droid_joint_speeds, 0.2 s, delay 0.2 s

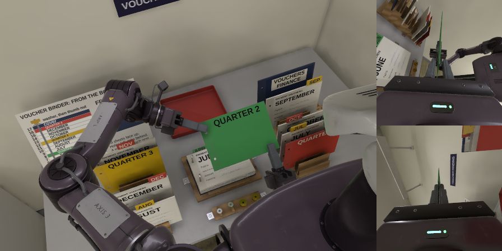R joints -20 16 -47 92 67 51 -66, 384 -120 241, 82 1 57, 57 0 -82, 1. L joints 81 35 -94 68 -69 67 -110, 482 57 309, -47 -82 -33, -57 0 82, 16. Torso joints 830. Base. Camera 6 198 1034, 56 -12 -82, -33 -94 -9

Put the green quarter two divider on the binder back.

[0.00, 0.00, 0.00, 0.00, 0.00, 0.00, 0.00, 1.00, 0.37, 0.02, -0.46, -0.09, 0.05, 0.25, -0.17, 0.85, -0.001, 0.000, 0.000, 0.00]
